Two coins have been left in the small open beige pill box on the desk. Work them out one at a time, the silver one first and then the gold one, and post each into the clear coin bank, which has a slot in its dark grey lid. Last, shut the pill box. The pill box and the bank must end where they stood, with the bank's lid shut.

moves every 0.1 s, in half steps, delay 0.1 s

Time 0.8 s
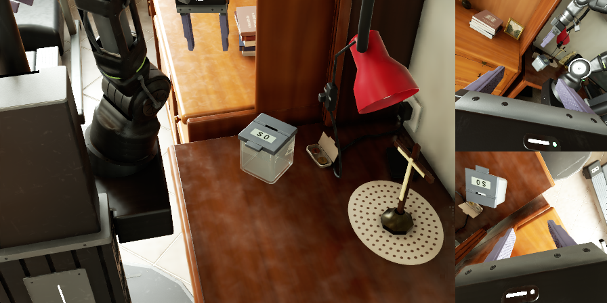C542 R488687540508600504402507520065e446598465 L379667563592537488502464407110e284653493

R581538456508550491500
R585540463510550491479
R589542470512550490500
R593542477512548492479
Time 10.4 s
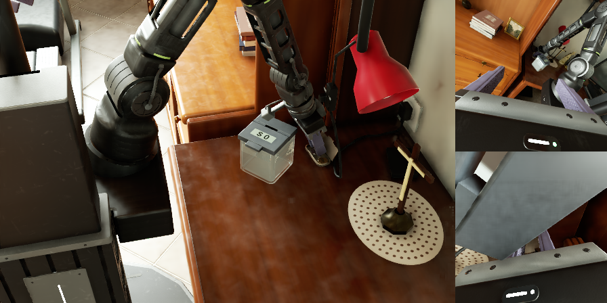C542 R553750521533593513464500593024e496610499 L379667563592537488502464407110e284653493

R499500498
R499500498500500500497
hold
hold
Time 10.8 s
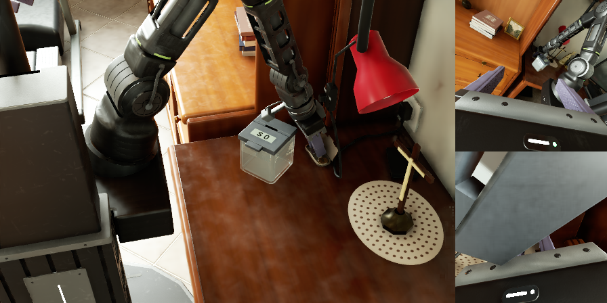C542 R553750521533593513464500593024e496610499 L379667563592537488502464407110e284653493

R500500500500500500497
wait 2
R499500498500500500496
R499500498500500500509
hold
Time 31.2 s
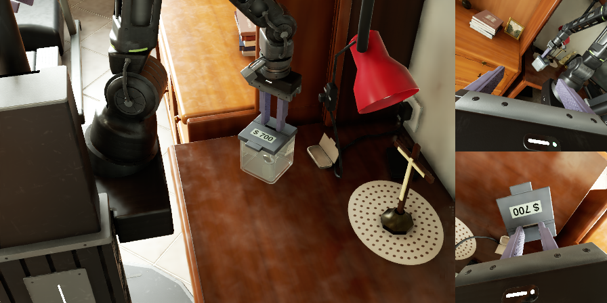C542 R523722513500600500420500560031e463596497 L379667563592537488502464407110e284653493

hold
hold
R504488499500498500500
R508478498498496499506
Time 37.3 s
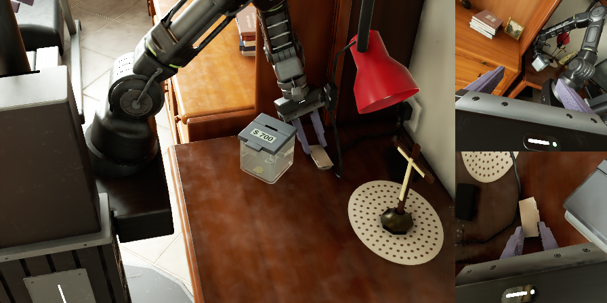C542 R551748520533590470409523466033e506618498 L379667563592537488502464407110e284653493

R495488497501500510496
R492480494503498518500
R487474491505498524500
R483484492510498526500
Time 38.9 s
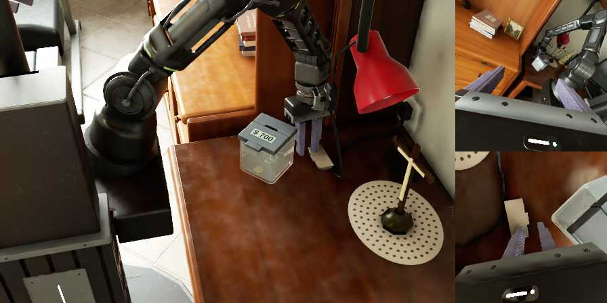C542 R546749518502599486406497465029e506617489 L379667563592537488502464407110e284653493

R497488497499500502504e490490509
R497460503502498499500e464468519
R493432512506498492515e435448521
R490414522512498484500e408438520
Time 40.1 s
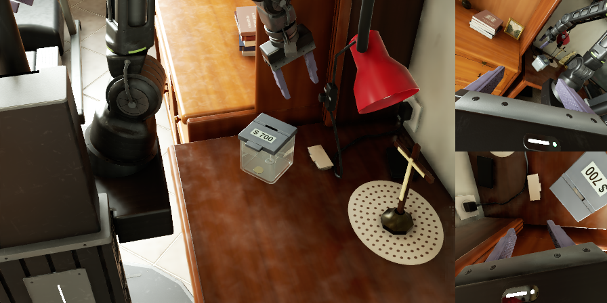C542 R540708532530595510412532464066e457595496 L379667563592537488502464407110e284653493

hold
R499500498
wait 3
R501500498
hold
R502500499
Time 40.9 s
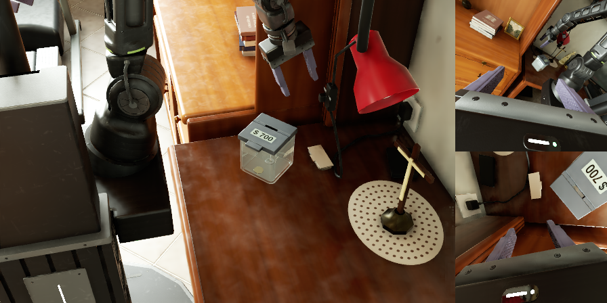C542 R540708532531595511412533465066e456595495 L379667563592537488502464407110e284653493

hold
hold
hold
hold
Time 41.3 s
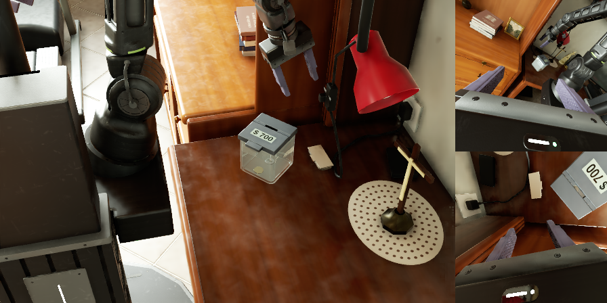C542 R540708532531595511412533465066e456595496 L379667563592537488502464407110e284653493

hold
hold
hold
hold
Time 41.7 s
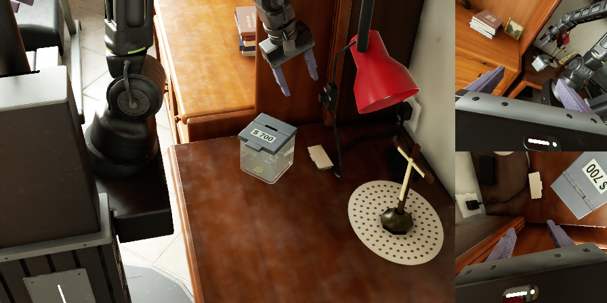C542 R540708532531595511412533465066e456595496 L379667563592537488502464407110e284653493

hold
hold
hold
hold
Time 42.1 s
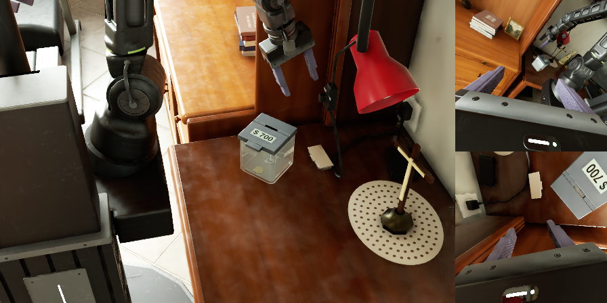C542 R540708532531595511412533465066e456595496 L379667563592537488502464407110e284653493

done
